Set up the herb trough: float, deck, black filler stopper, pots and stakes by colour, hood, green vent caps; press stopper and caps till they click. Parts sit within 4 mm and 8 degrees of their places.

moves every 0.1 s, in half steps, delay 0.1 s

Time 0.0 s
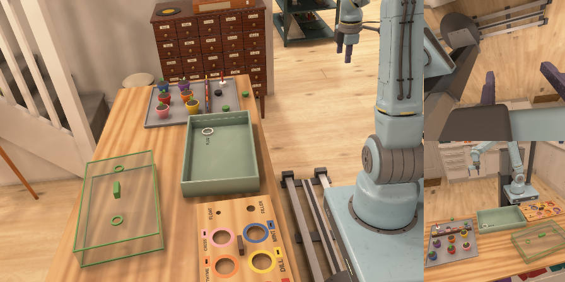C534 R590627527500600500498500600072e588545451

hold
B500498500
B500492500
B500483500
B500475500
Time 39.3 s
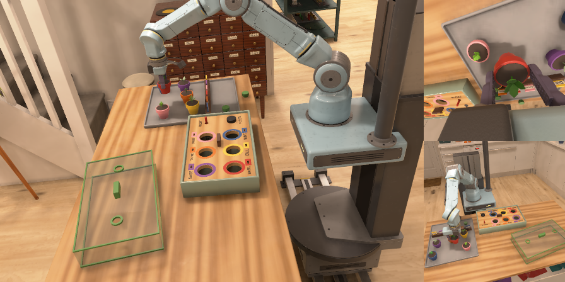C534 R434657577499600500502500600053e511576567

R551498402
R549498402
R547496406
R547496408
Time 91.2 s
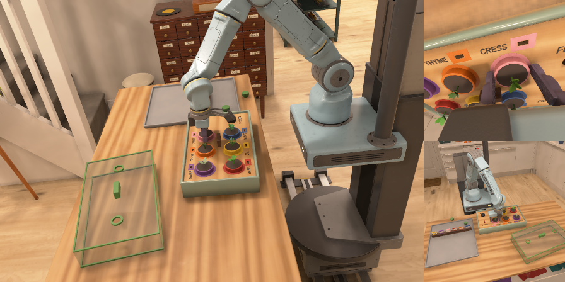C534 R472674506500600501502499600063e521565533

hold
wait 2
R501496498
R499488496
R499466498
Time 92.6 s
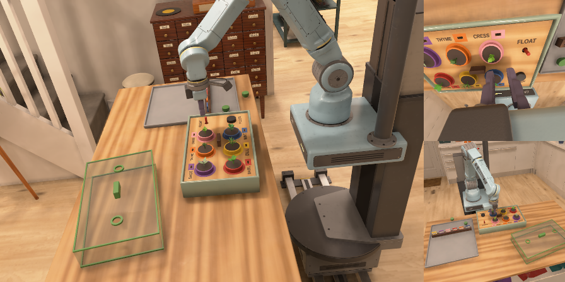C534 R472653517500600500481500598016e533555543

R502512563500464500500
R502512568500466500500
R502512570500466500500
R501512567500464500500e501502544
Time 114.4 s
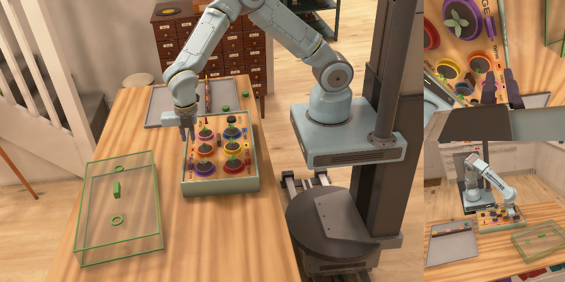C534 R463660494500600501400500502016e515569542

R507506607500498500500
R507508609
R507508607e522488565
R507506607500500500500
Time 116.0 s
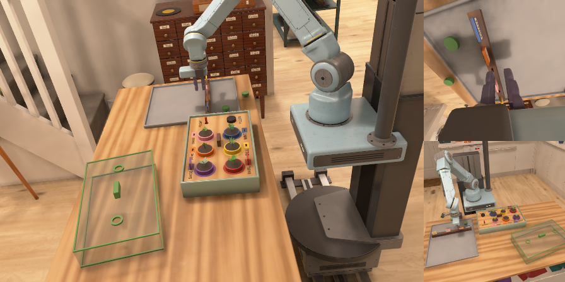C534 R469666586500600500400500500016e534565587

R507508609
R507508607e517526555
R508506605
R508506605
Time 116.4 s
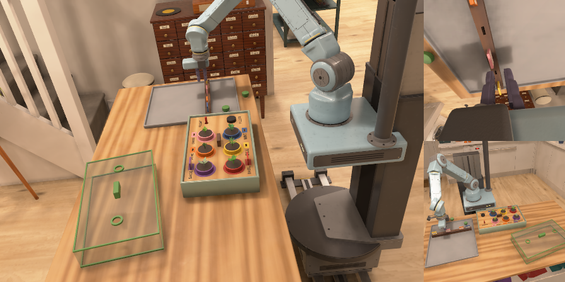C534 R471668613500600500400500499016e538572601

R506508598
R504510576502498501500
R505512554
R503508526
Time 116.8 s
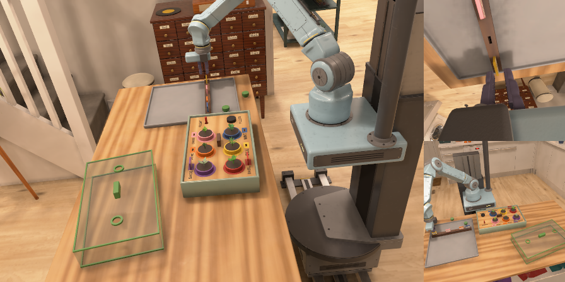C534 R472669629500600501400500498016e539576608

hold
hold
hold
hold
R502516494
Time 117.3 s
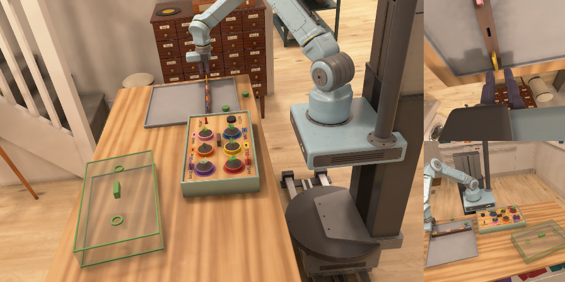C534 R473670631500600501400500498016e539578609

R501530490498500499500
R498532493
R497524497
hold
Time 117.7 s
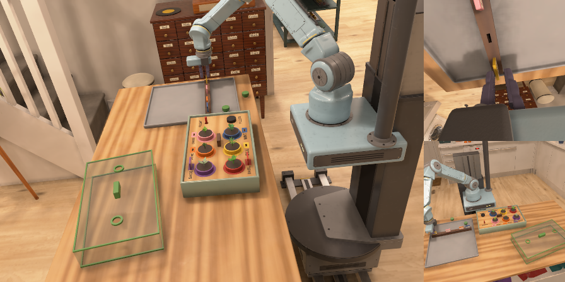C534 R473675630500600500400500498016e538580610

hold
R500500500
R498500499500500500484
hold
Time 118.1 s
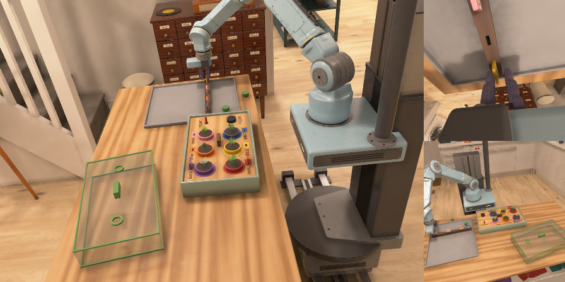C534 R472676630500600500400500498016e537580611

R500500500
hold
hold
hold
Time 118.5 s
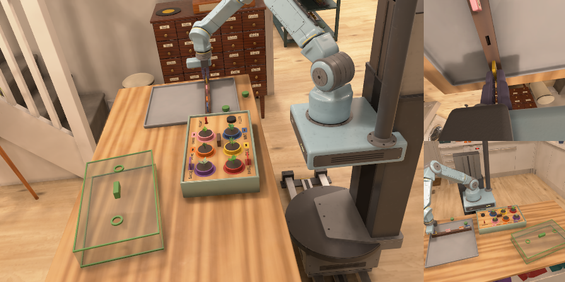C534 R472676630500600500400500498004e537580610

hold
hold
R500472500
R501442496
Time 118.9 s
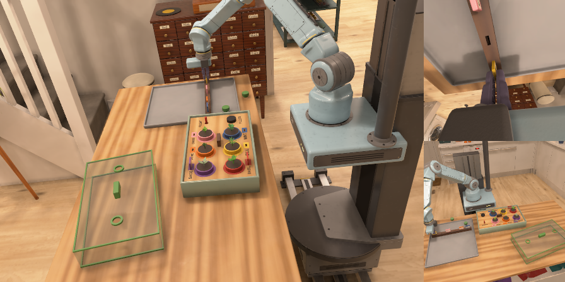C534 R472674630500600500400500498004e538579610

R506422475
R513424452
R519450422
R523476403
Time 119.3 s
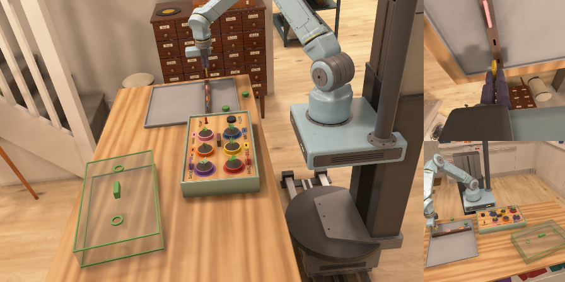C534 R474660622500600500400500498004e542571604

R526490393501502498500
R527492391
R527492391e516466453
R527492391
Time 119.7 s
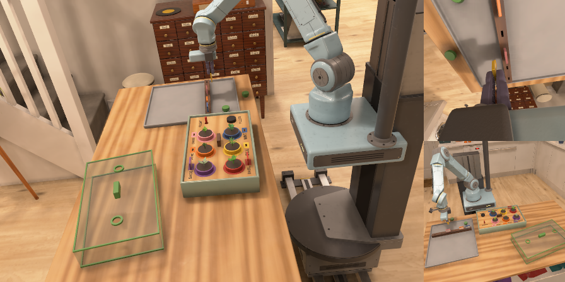C534 R480658599500600501400500499004e545561592

R526490393
R524490394498502499500
R526492395
R527492391
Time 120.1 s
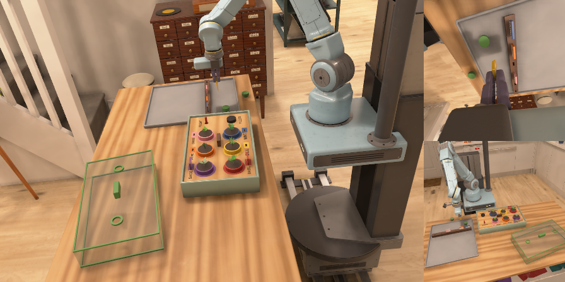C534 R487656572500600500400500500004e549553577

R526492393
R527492391
R526492393500502500500
R526492395
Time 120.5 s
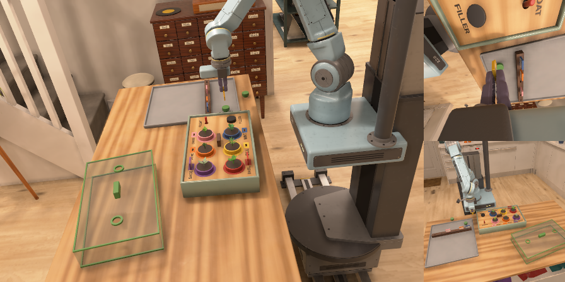C534 R492654548500600501400500501004e551549565

R527492391
R527492391
R526492395
R526492393498502499500
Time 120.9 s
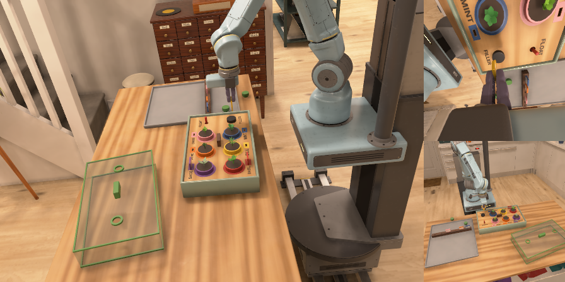C534 R498652525500600501400500501004e551548555

R527492391
R526498395e474506467
R523520403e455516468
R519544418e442524464
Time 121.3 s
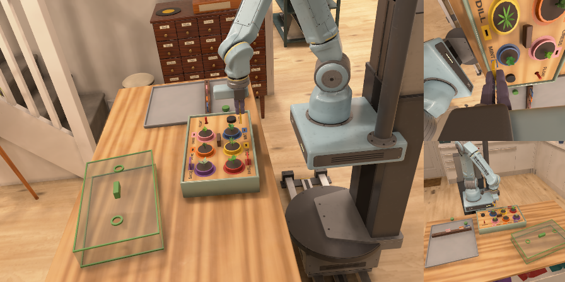C534 R504653501500600500400500502004e545549547

R513552452e449526470
R505546483
R501528498
R500512500
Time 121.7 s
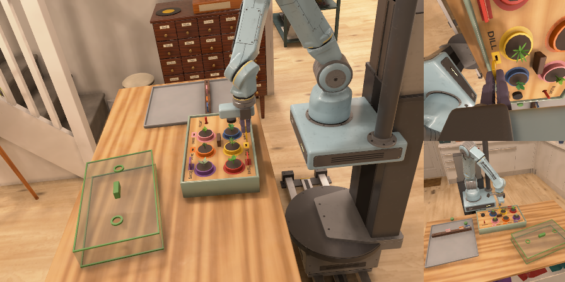C534 R506662495500600500400500502004e537553543

R502504501
hold
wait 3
R498502499
R496506499502500501500
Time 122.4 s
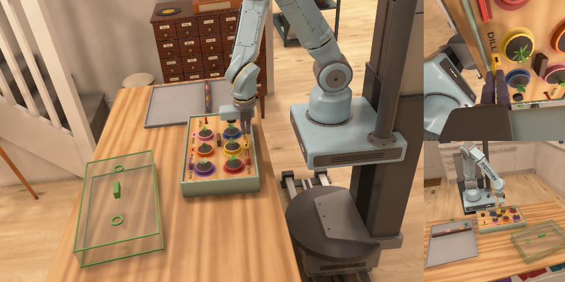C534 R506663495500600500400500502004e536554543

R496508501
R498510501502502501500
R500510500
R501510498
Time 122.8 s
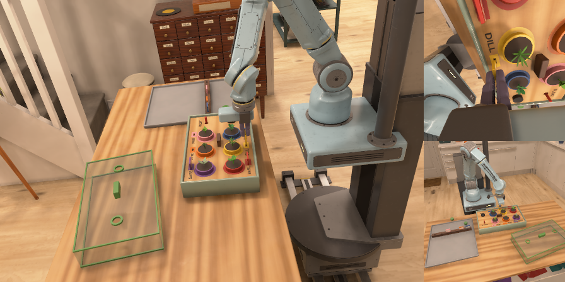C534 R505665495500600501400500503004e535555542

R500510500
R499510502
R500510500
R500510500
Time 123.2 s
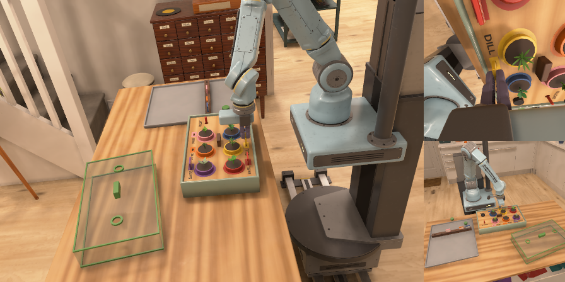C534 R505668495500600501400500503004e533556540

R500510500
R500510500
R500508500
R500508500
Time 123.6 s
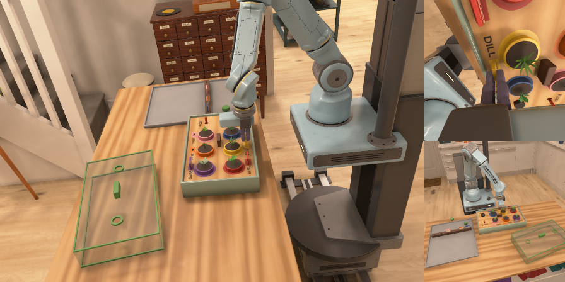C534 R505670495500600501400500502004e532556540

R500508500
hold
hold
R500502500500500500510
R500502500500500500503
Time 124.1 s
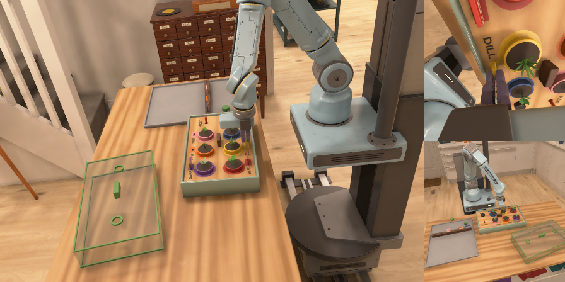C534 R505671495500600501400500503004e531557539

hold
hold
hold
hold
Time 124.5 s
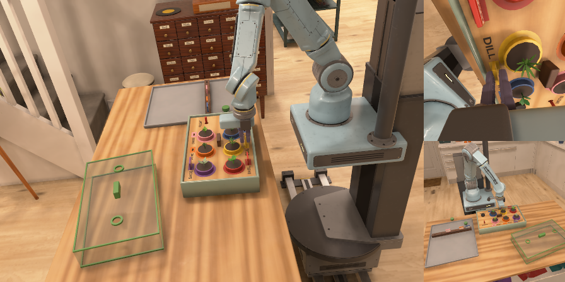C534 R505671495500600501400500503008e531557539

hold
R502494501
R502486499
R502468501
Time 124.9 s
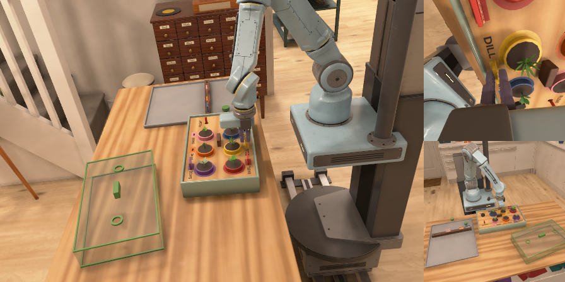C534 R505669495500600501400500502008e532556540

R498452508500500500508
R487454536
R476468566500498500500
R468488586
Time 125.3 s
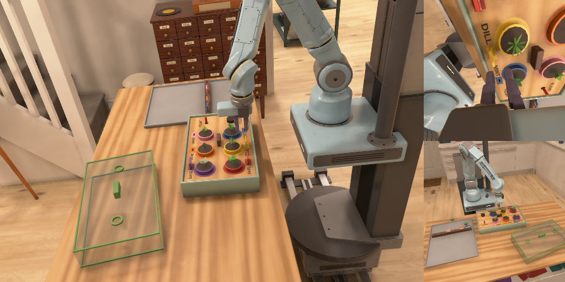C534 R503660502500600501400500502016e539552546

R465504594
R464510598
R465510594500498500500
R465510596
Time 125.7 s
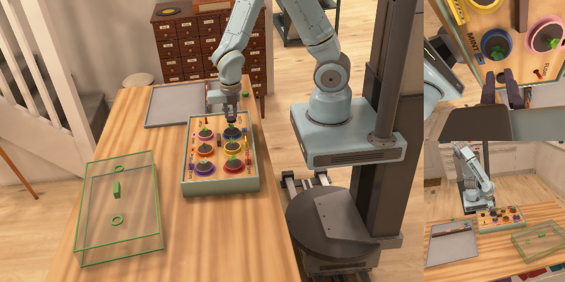C534 R495662523500600501400500501016e540552557

R465512596
R465510596500498500500
R465510596e493516556
R465510596
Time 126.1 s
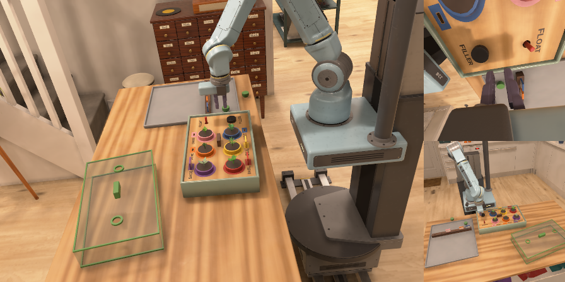C534 R488664542500600501400500500016e539554565

R465510594
R465510594500498500500
R465510596
R465510596
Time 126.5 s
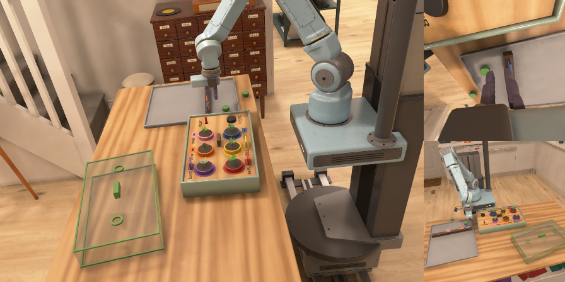C534 R480666563501600500400501499016e537558577

R466512590501498502500
R475518568
R486522540
R493514517
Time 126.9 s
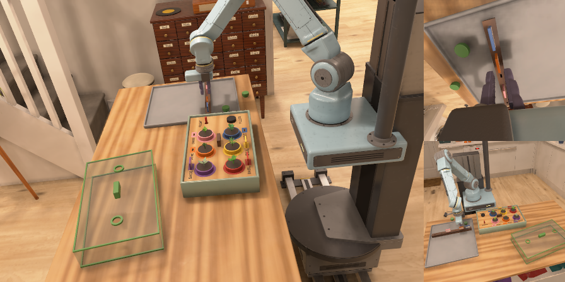C534 R474670581500600501400500498016e534565588

hold
hold
hold
hold
R502516494
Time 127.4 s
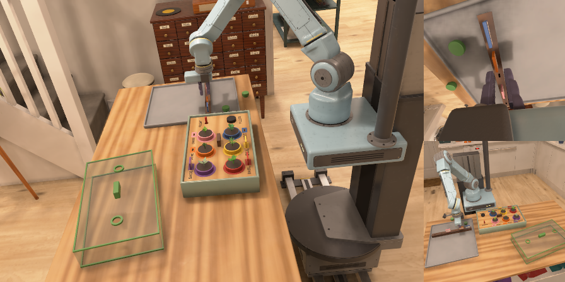C534 R474670581499600501400499498016e534565588

R503530489499500498500
R500532492
R497524497
R496512499
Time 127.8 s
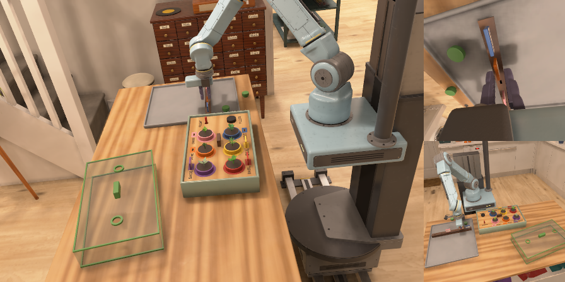C534 R474676580501600500400501498016e530568589

hold
hold
R500500500500500500484
hold
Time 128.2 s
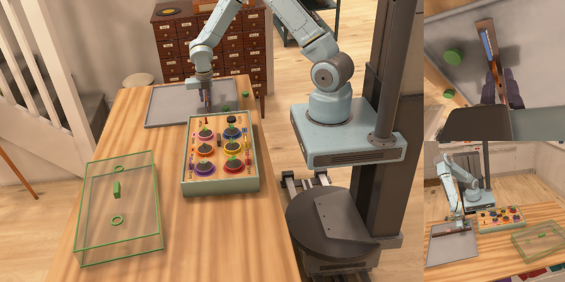C534 R473677580501600500400501498016e530569589

hold
hold
hold
hold
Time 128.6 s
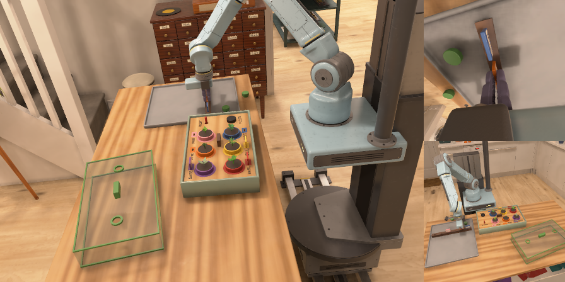C534 R473677580501600500400501498004e530569589

hold
hold
R500472500
R500440500
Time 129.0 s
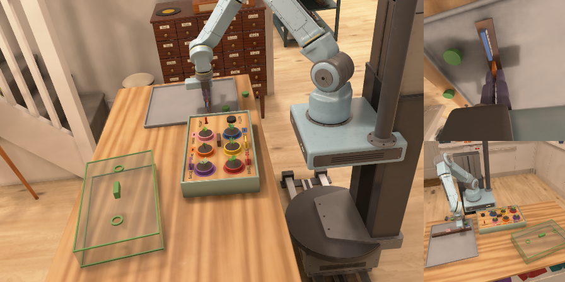C534 R473675580501600500400501498004e531567588

R499416489
R496410472
R491428439
R487458412500502500500e498484460
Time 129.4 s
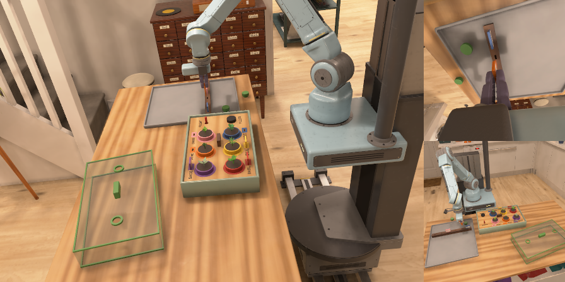C534 R473658575500600500400500498004e538561584

R486482395e481494459
R486492393e474498456
R485496391500502500500e470502455
R484496393
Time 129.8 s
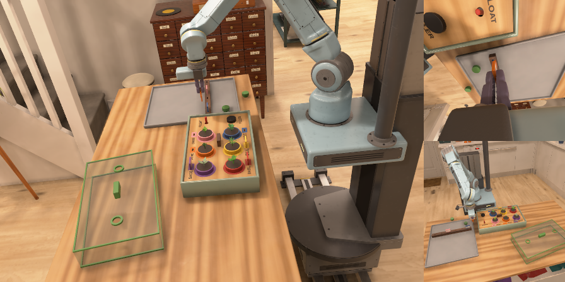C534 R470654553500600501400500499004e535559574

R484496393
R485494391
R486494393500502500500
R487496392
